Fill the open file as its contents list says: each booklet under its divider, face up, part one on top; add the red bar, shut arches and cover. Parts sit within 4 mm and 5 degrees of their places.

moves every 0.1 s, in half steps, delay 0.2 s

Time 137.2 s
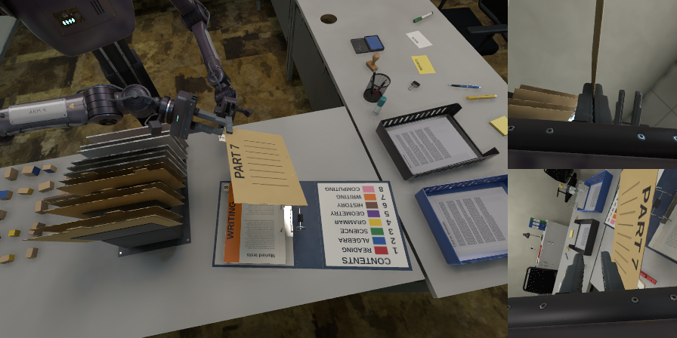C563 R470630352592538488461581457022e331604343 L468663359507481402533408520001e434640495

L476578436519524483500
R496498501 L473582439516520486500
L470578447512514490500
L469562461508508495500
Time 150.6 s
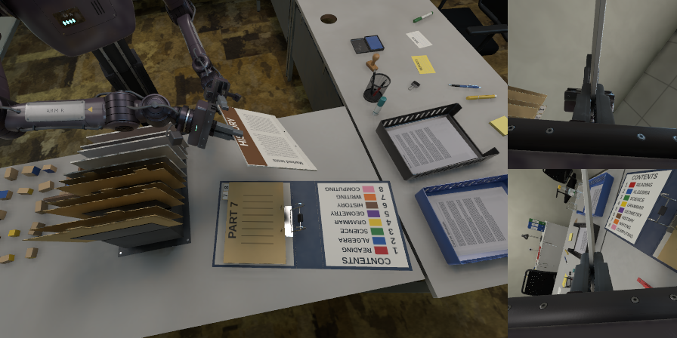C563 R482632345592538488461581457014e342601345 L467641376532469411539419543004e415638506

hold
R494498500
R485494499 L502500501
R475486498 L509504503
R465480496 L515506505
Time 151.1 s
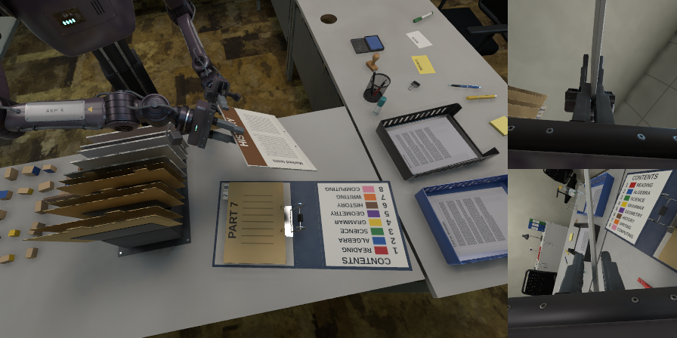C563 R481632345592538488461581457022e341601344 L468642376532469411539419543004e415638506

R460476494 L516512502499502497500
R466480494 L506528483505506493500
R478486496 L493544461511512487500
L484558443516518485500
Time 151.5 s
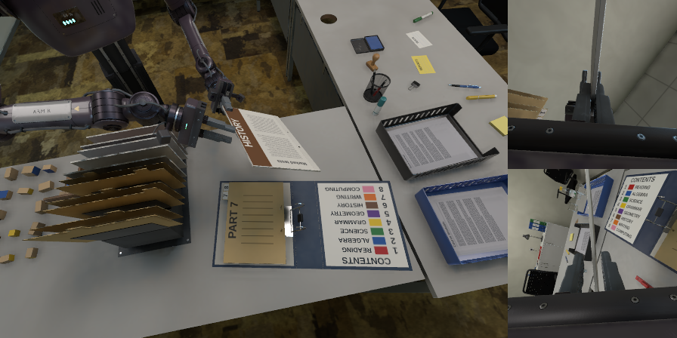C563 R474628344592538488461581457022e334600342 L471645376530469410539418542004e419638505

L481570436521522482500
R497498501 L479574435522522480500
L479574435520520480500
L477576434519520481500
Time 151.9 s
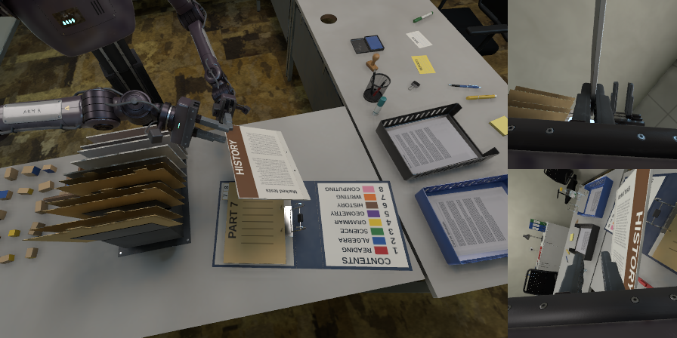C563 R473627344592538488461581457022e333600342 L468659363514480403534409524004e432640495

L474578435519520483500
L472578443516514486500
L469574451510510489500
L470558466505506493500
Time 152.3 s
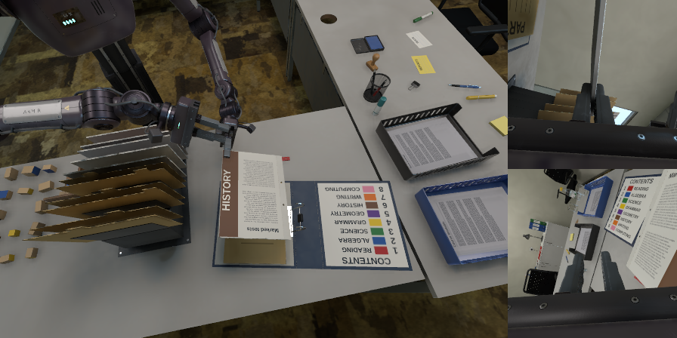C563 R473627344592538488461581457022e333600342 L463679347496496400524403503004e442641480

L478536479
L484518490
hold
hold
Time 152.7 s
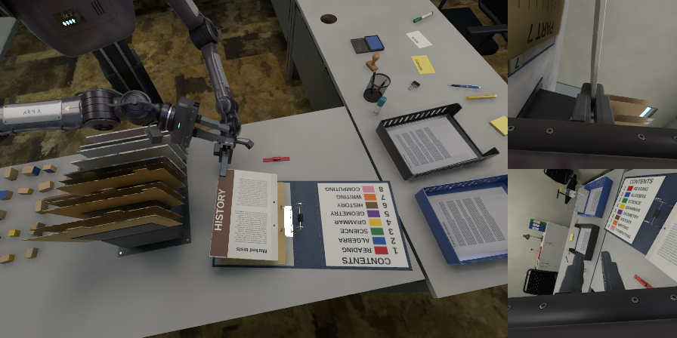C563 R473627344592538488461581457022e333600342 L458689341493499400522402500004e441642471

hold
hold
hold
L499494502
hold
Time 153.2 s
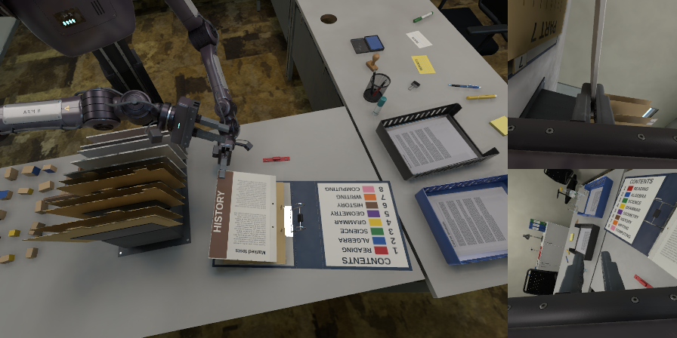C563 R473627344592538488461581457022e333600342 L458689341493499400522402500004e441642471

L499496502
hold
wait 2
R492502493495492502491 L509496499
R485506482492484505500e493478491 L522498499
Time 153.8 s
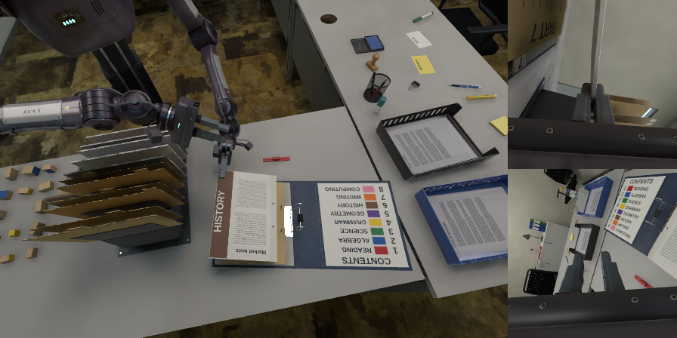C563 R473627344592538489461581456022e333600342 L459689341493499400522402500004e441642471

R476506472488478509500e488468487 L528500499
R468502469486472510500 L526500499
R458498468485468512500 L518502498
R451494470484468514500 L508506501
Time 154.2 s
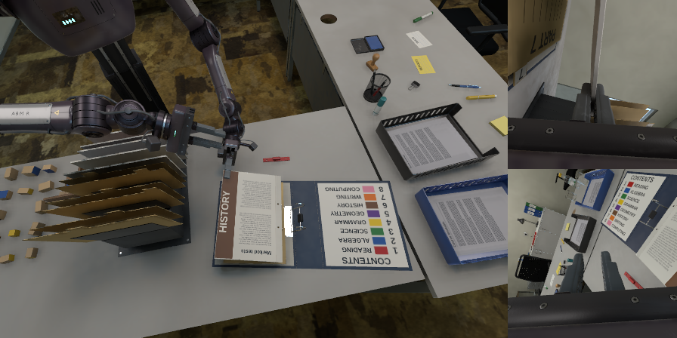C563 R469628338591542499464575444013e329594339 L464689341493499400522402500004e443641468

R442490473484468515500 L501508503
R437486475486468516500 L499510502
R431484479486470516500 L497516501
R426484482483470517500e483444489 L497520501
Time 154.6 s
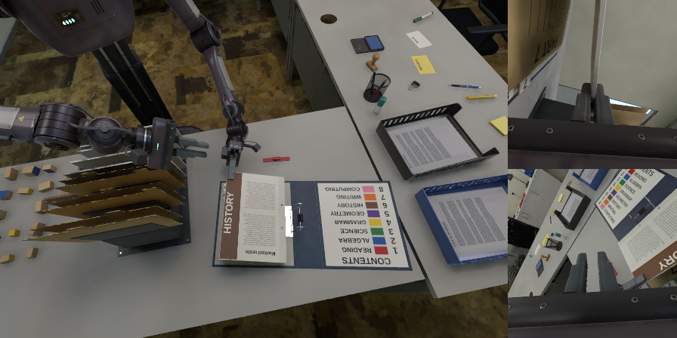C563 R457627332584553515472564428013e324585336 L466692340493498400522402500004e444641466

R421484482483470517500e482444491 L497522501
R418484485485470518500e482448496 L497522501
R414486490484470520500e484448498 L497512501
R410488491482472519500e478452501
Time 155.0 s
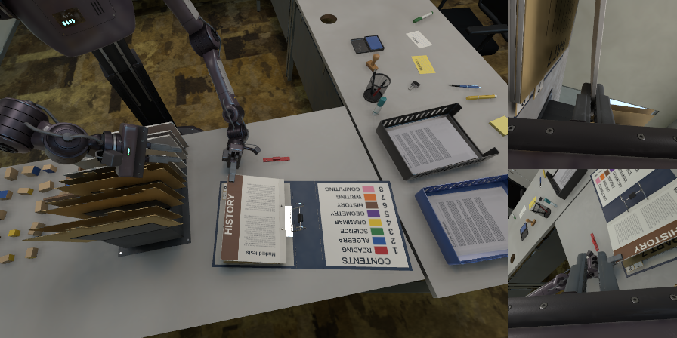C563 R440623327572565525483552416013e318574335 L466697340493498400522402500004e443641461

R408494495481472519500e476456502
R407500498480472520500e477454505
R404504500480474520500
R402510501482474521500
